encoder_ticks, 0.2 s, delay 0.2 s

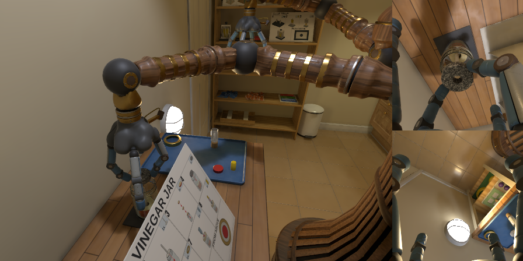R joints 55 109 -79 94 110 -99 -48, 688 -320 359, 0 0 -100, 0 100 0, 195, tips 0 -110 179, 109 0 179, 0 109 179, -109 0 179. L joints -12 93 88 86 -93 -92 -32, 685 574 168, 0 0 -100, -74 -67 0, 51, tips 0 35 179, 121 0 175, 0 -36 178, -116 0 177. Torso joints 316. Base. Camera 299 912 586, 44 -75 -50, -87 -50 -2
2676,3292,1146,3115,3301,925,1502,195,0,-110,179,109,0,179,0,109,179,-109,0,179,1913,3108,3054,3025,991,1003,1685,51,0,35,179,121,0,175,0,-36,178,-116,0,177,316,0,0,2048

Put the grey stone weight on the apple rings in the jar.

2676,3294,1148,3113,3303,923,1502,195,0,-110,179,109,0,179,0,109,179,-109,0,179,1911,3105,3073,3027,994,1023,1684,36,0,26,175,121,0,175,0,-23,173,-115,0,177,313,0,0,2048
